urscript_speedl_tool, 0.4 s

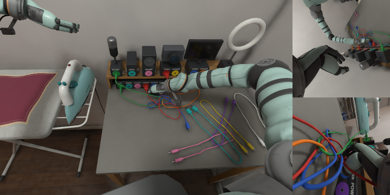R 61 591 492, -10 89 44, -99 -10 -1, 0, tips 14 31 90, 16 45 92, 6 38 53. L -237 227 464, 45 53 72, -85 0 53, 20, tips 13 -23 105, 18 -55 105, 4 -56 105. Base. Head -19 46. Camera 607, 3 79 61, 100 -3 0

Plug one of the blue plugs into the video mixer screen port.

speedl(in_tool([0.004, -0.007, 0.009, 0.00, 0.00, -0.01]), a=5) # right
rq_move(255) # right
set_thumb([0.000, -0.009, 0.005]) # right
set_index([-0.002, 0.006, 0.003]) # right
set_middle([0.000, -0.002, 0.005]) # right
speedl(in_tool([0.000, 0.000, 0.000, 0.00, 0.00, 0.00]), a=5) # left
rq_move(191) # left
set_thumb([0.000, 0.000, 0.000]) # left
set_index([0.000, 0.000, 0.000]) # left
set_middle([0.000, 0.000, 0.000]) # left
set_base([0.000, 0.000, 0.000])
set_head([0.00, 0.00])
